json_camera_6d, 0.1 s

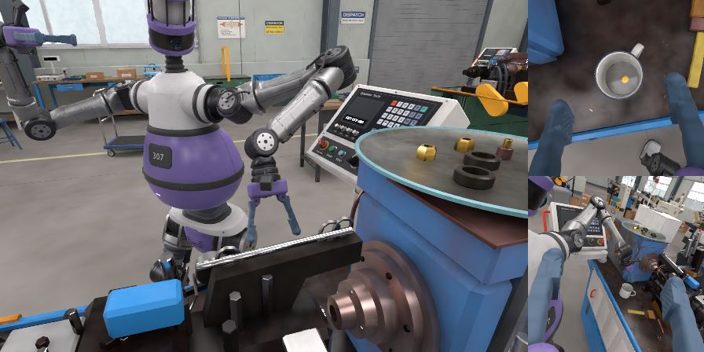R -572 -377 831, 98 13 -16, -19 36 -91, 100. L 22 133 699, 14 99 -7, -96 12 -25, 94. Camera 595, -1 -92 -40
{"right": {"position": [-0.572, -0.377, 0.831], "rotation": [0.062, -0.922, -0.381, -0.194, 0.363, -0.911], "gripper": 0.100}, "left": {"position": [0.022, 0.133, 0.699], "rotation": [0.237, -0.106, -0.966, -0.961, 0.118, -0.249], "gripper": 0.094}}

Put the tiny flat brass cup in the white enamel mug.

{"right": {"position": [-0.572, -0.376, 0.830], "rotation": [0.062, -0.922, -0.382, -0.195, 0.364, -0.911], "gripper": 0.100}, "left": {"position": [0.020, 0.117, 0.700], "rotation": [0.238, -0.097, -0.966, -0.961, 0.118, -0.249], "gripper": 0.100}}
